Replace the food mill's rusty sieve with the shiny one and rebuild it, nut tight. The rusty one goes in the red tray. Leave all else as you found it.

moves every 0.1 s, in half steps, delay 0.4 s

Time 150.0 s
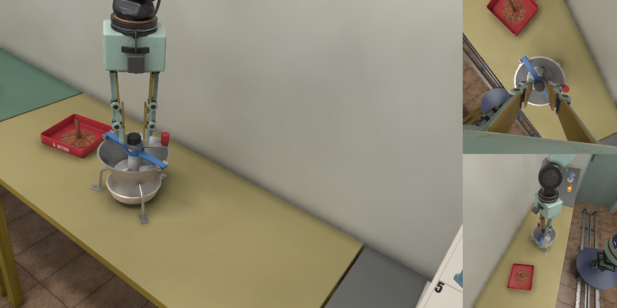C534 R461633459500600501593500537040e441443409

R500500500500414500500
R500500500500414500500
R500500500500414500500
R500500500499414498500
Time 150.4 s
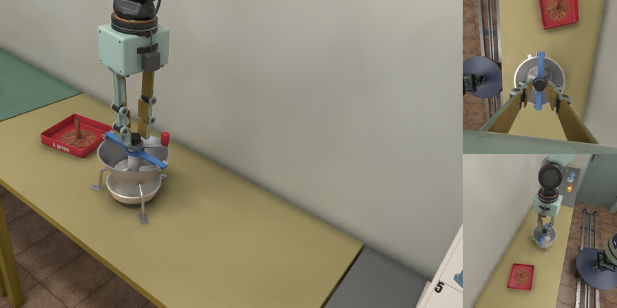C534 R461633459500600501554500584040e441443409

R500500500500414500500
R500500500500414500500
R500500500500414500500
R500500500500414500500
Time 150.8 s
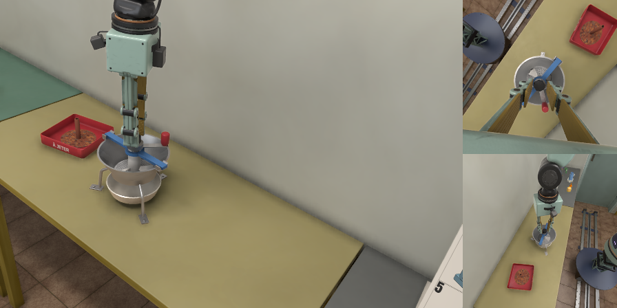C534 R461633459499600500494500600040e441444410

R500500500500414500500
R500500500500414500500
R500500500500414500500
R500500500500414500500
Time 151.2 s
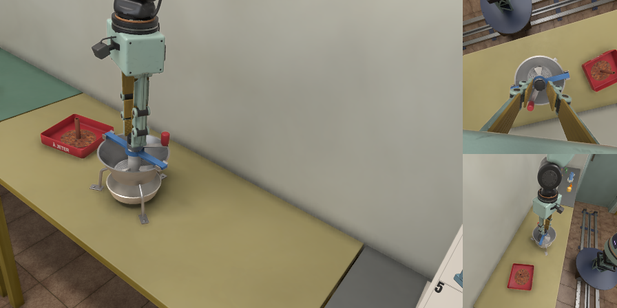C534 R461633459500600500437500578040e441444410

R500500500500414500500
R500500500500414500500
R500500500500414500500
R500500500500414500500
